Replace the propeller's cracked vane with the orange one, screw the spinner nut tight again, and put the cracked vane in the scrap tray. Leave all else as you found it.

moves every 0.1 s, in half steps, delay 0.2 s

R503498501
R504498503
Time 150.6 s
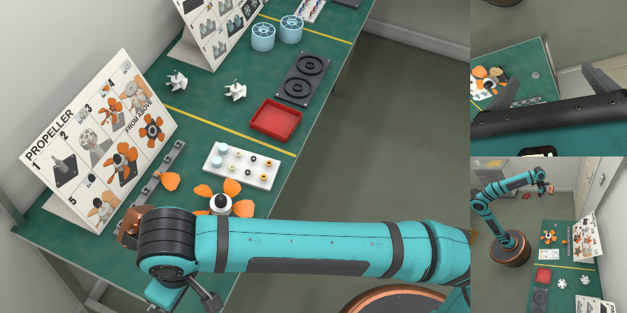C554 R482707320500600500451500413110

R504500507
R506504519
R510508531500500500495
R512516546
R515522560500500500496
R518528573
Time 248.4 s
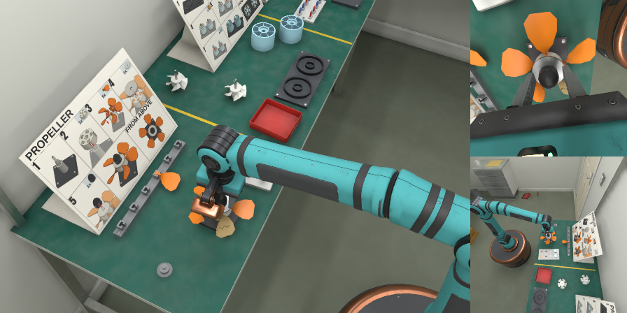C554 R498758400499600501591501459048

R501496502499586503500
R503498500498586501500
R503498500499586501500
R503498500500586500500
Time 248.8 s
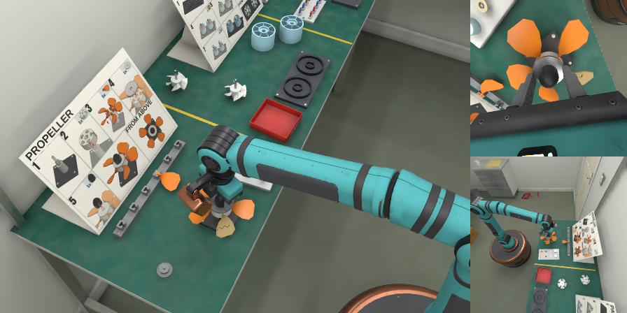C554 R498758400499600501558502419048

R501498498500586500500
R503498499500586500500
R502498499500586500500
R502498498500586500500
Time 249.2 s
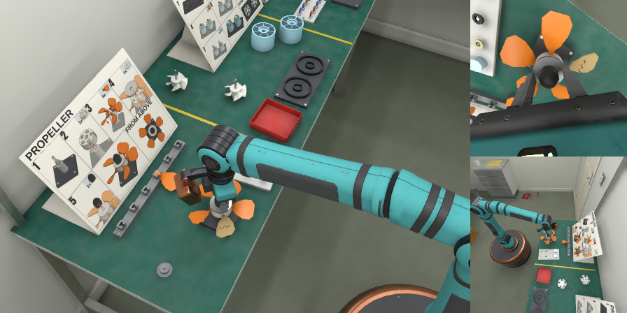C554 R498758400499600501521501402048

R500498498500586500500
R500498500500586502500
R502498500500586502500
R502496499501586502500
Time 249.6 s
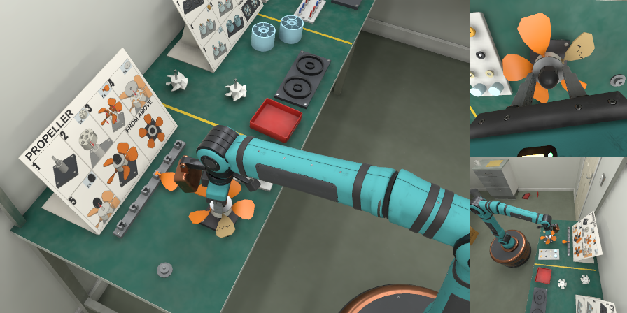C554 R498758400500600501475501403048

R502496499500586500500
R502498499500586500500
R503498500500586500500
R503498500500572500500
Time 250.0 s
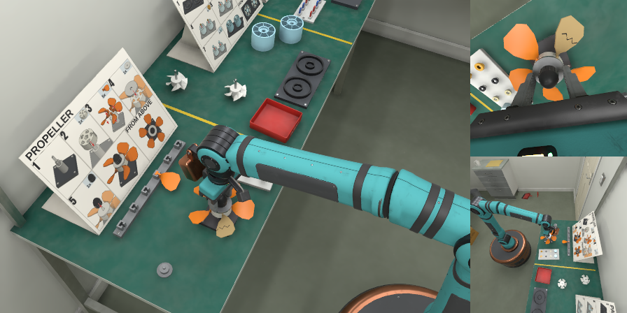C554 R498758400500600501430501429048

R501496498500548500500
hold
R501498498
hold
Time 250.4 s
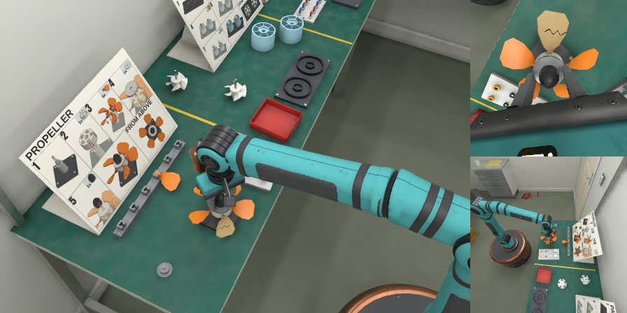C554 R499758400500600501412501453048

hold
hold
hold
R501498498500500500495
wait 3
R502498501500500500495
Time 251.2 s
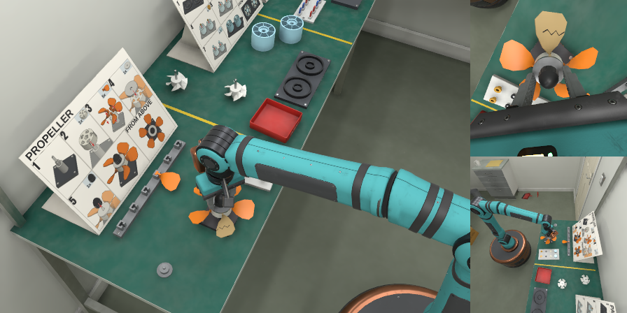C554 R498758400501600501411501455048

hold
R502498501500500500495
hold
R501496498500500500495
